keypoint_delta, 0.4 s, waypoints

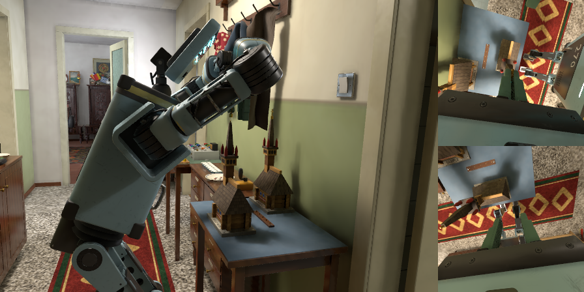R 86 74 1132, 0 100 0, 30 0 -96, 36. L 48 56 1292, 10 94 -32, -96 0 -30, 3. Base. Camera 517, 0 16 99, 100 -3 0

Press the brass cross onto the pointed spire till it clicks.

R500500500 L500504500504500500495500498
